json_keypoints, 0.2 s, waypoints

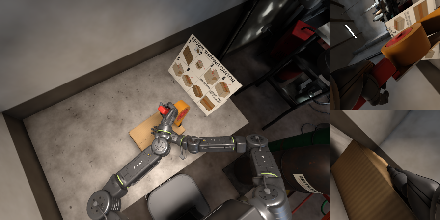R 485 -81 817, 35 23 -91, 75 52 42, 24, tips 44 88 62, 23 121 81, 4 129 86, -15 122 82, -34 104 70. L 577 -124 1105, 97 -11 -19, 6 97 -25, 0, tips 3 -23 100, 16 -27 76, 5 -25 69, -7 -21 67, -15 -23 66. Base. Camera 353 81 1821, 25 -24 -94, -51 -86 8
{"right": {"points": [442.8, -108.7, 926.3, 468.2, -92.1, 808.2, 501.1, -69.3, 826.7], "thumb": [43.6, 88.0, 62.4], "index": [22.6, 120.6, 81.3], "middle": [3.7, 128.9, 85.7], "ring": [-14.7, 121.5, 82.0], "little": [-33.6, 104.4, 70.3]}, "left": {"points": [459.7, -110.0, 1128.4, 577.2, -114.0, 1102.7, 576.0, -133.3, 1107.7], "thumb": [2.8, -22.8, 99.9], "index": [16.2, -26.7, 76.3], "middle": [5.0, -24.5, 69.5], "ring": [-6.6, -20.6, 66.8], "little": [-15.3, -23.2, 66.2]}, "base": [0.0, 0.0, 0.000]}

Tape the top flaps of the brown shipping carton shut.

{"right": {"points": [445.0, -107.7, 917.9, 471.6, -90.0, 801.4, 493.9, -74.7, 812.4], "thumb": [41.9, 87.8, 63.6], "index": [22.6, 116.6, 85.4], "middle": [4.8, 115.9, 97.7], "ring": [-14.8, 116.8, 87.3], "little": [-33.7, 104.9, 69.9]}, "left": {"points": [468.0, -168.5, 1116.9, 586.5, -180.6, 1099.1, 583.1, -200.2, 1101.1], "thumb": [2.9, -25.2, 99.7], "index": [16.2, -26.7, 76.2], "middle": [4.9, -24.6, 65.5], "ring": [-6.8, -19.6, 61.4], "little": [-13.3, -23.0, 63.2]}}
